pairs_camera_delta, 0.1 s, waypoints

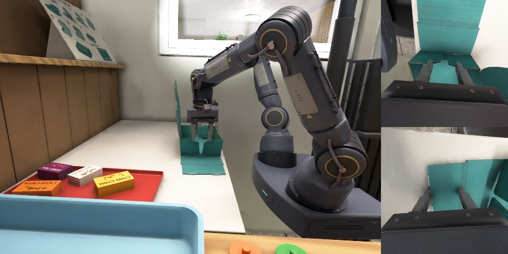R 41 14 1184, -6 98 19, 10 20 -98, 62. L 43 41 826, 0 92 39, -100 1 -3, 51. Base. Camera 323, 3 -97 -25

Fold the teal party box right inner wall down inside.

R: position x=+1 y=-10 z=-8 rotation rx=-1.8 ry=-1.4 rz=+5.4 grip=-1 | L: position x=+1 y=+13 z=+2 rotation rx=-0.5 ry=+0.0 rz=-0.5 grip=+2 | base forward=+0 left=+0 turn_left=+0.0
